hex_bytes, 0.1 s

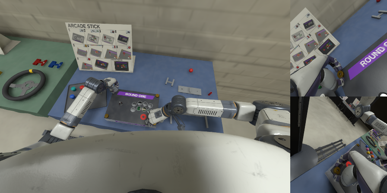R 59 651 163, 0 100 1, -97 0 -23, 23, tips 15 29 124, 24 66 126, 6 67 125, -9 40 58, -22 40 53. L -218 651 405, 1 100 0, -25 0 -97, 25, tips 16 -28 124, 24 -67 125, 6 -68 126, -9 -41 60, -21 -39 53. Base. Head -3 62. Camera 728, 0 88 47, 100 0 0

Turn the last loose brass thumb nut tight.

7FA80D8027F77FB55FC4780080080080080080080080080080080080080080080080780180180F810561BBB80080080080080080080080080080080080080C80D806800800800800800
